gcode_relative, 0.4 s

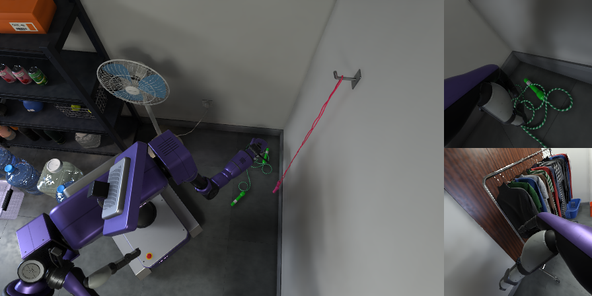R 530 -46 1235, 30 84 -46, 94 -35 -3, 168, tips 26 -19 216, 37 182 218, 7 183 219, -22 184 213, -49 181 180. L 145 1031 124, -1 -10 -99, 36 -93 9, 12, tips 29 -55 195, 30 -110 198, 11 -76 130, -17 -71 116, -38 -68 104. Camera 701 188 2328, -33 26 -91, 63 78 0

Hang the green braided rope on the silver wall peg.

T2 G91 G1 X3.0 Y-13.8 Z-55.8 A2.9 B-0.5 C-1.6 S11.8
